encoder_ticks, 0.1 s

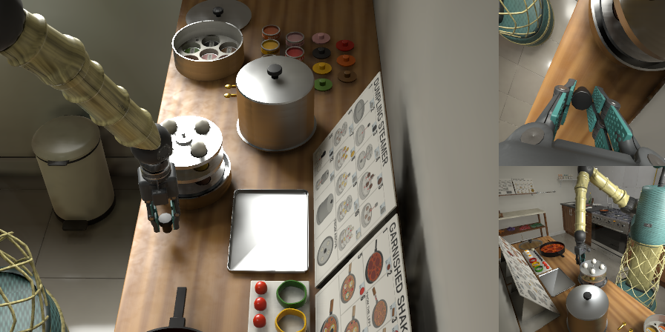R joints 132 28 5 113 -53 -27 -53, 654 -354 64, 0 1 -100, 100 -9 0, 31. Torso joints 743. Camera 621 -1546 1348, 14 70 -70, 97 -24 -5
3552,2361,2099,3335,1444,1744,1442,31,743

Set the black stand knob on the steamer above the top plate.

3558,2362,2104,3335,1447,1735,1437,0,743
